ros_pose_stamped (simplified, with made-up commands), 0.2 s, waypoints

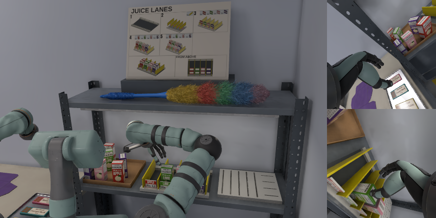R 558 -245 113, -9 -42 -90, 97 -23 2, 51, tips 12 8 104, 18 71 105, 3 71 105. L 492 208 188, 0 0 -100, -99 13 0, 48, tips 12 -9 104, 17 -70 105, 4 -70 105. Base. Camera -478 -273 648, 96 1 -29, -1 -100 -4
right_pose: {position: {x: 0.5579, y: -0.2452, z: 0.1132}, orientation: {x: 0.767, y: 0.603, z: -0.169, w: 0.144}}
right_gripper: {position: 0.0507}
right_thumb: {thumb_x: 0.0125, thumb_y: 0.0077, thumb_z: 0.1043}
right_index: {index_x: 0.0180, index_y: 0.0711, index_z: 0.1053}
right_middle: {middle_x: 0.0034, middle_y: 0.0709, middle_z: 0.1053}
left_pose: {position: {x: 0.4915, y: 0.2082, z: 0.1875}, orientation: {x: 0.661, y: -0.750, z: -0.002, w: 0.001}}
left_gripper: {position: 0.0477}
left_thumb: {thumb_x: 0.0122, thumb_y: -0.0094, thumb_z: 0.1044}
left_index: {index_x: 0.0175, index_y: -0.0697, index_z: 0.1054}
left_middle: {middle_x: 0.0037, middle_y: -0.0697, middle_z: 0.1053}
base: {forward: 0.0000, left: 0.0000, turn_left: 0.000}

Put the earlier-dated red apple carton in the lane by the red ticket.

right_pose: {position: {x: 0.6485, y: -0.1458, z: 0.1032}, orientation: {x: 0.776, y: 0.625, z: -0.011, w: 0.077}}
right_gripper: {position: 0.0514}
right_thumb: {thumb_x: 0.0126, thumb_y: 0.0073, thumb_z: 0.1043}
right_index: {index_x: 0.0180, index_y: 0.0714, index_z: 0.1053}
right_middle: {middle_x: 0.0034, middle_y: 0.0715, middle_z: 0.1053}
left_pose: {position: {x: 0.4919, y: 0.2083, z: 0.1874}, orientation: {x: 0.658, y: -0.753, z: 0.000, w: -0.001}}
left_gripper: {position: 0.0478}
left_thumb: {thumb_x: 0.0123, thumb_y: -0.0092, thumb_z: 0.1044}
left_index: {index_x: 0.0174, index_y: -0.0698, index_z: 0.1054}
base: {forward: -0.0002, left: -0.0003, turn_left: 0.000}
